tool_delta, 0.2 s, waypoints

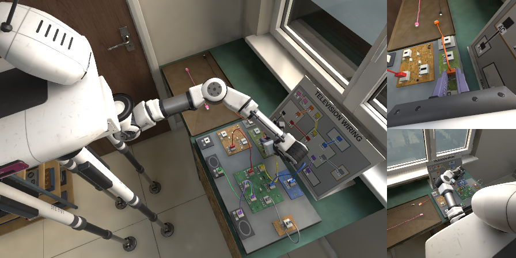R 221 933 530, -26 70 66, 93 1 36, 20. Base. Camera 1006, -9 83 54, 99 11 0

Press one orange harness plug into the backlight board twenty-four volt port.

R496498504499499500480 B500500500
